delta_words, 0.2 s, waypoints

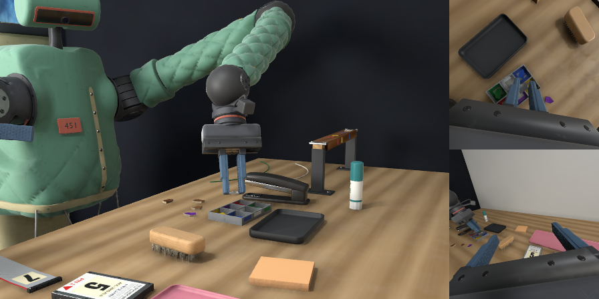R -273 57 571, 100 9 -2, 0 -17 -98, 110. L 16 198 862, 5 91 -41, -99 -1 -13, 19. Camera 258, 0 14 99, 100 1 0

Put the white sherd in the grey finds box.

R down 1 tipaway 0 L right 23 down 9 away 6 tipaway 0 close 3
